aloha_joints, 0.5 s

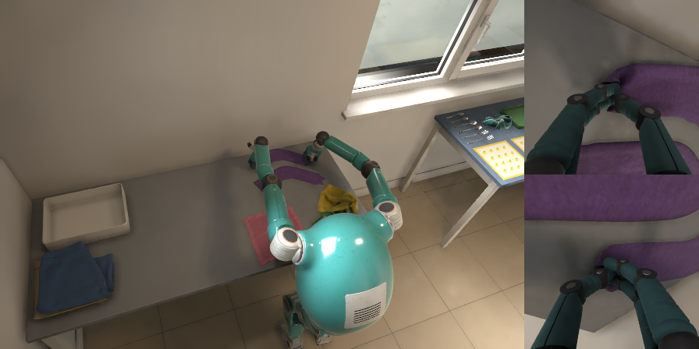R joints 92 44 -54 60 71 -79 -24, 698 -182 18, 24 10 -97, 51 83 21, 0, tips 0 -1 143, 12 -3 145, -12 -3 144. L joints 110 17 -74 10 -96 70 -54, 751 123 21, 26 1 -97, 32 -95 7, 0, tips 0 1 145, 12 3 145, -12 -6 147. Torso joints 402. Base. Camera -547 643 1567, 60 -26 -76, -33 -94 7
[1.913, 0.299, -1.297, 0.178, -1.676, 1.228, -0.940, 0.00, 0.000, 0.001, 0.145, 0.012, 0.003, 0.145, -0.012, -0.006, 0.147, 1.608, 0.761, -0.936, 1.050, 1.232, -1.373, -0.417, 0.00, 0.000, -0.001, 0.143, 0.012, -0.003, 0.145, -0.012, -0.003, 0.144, 0.402, 0.000, 0.000, 0.000]

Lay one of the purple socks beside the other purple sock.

[1.909, 0.398, -1.351, 0.381, -1.654, 1.245, -0.829, 0.00, 0.000, -0.014, 0.137, 0.012, 0.011, 0.140, -0.012, 0.007, 0.141, 1.616, 0.771, -0.933, 1.065, 1.238, -1.392, -0.409, 0.00, 0.000, 0.009, 0.138, 0.012, -0.011, 0.141, -0.012, -0.011, 0.140, 0.403, 0.000, 0.000, 0.000]
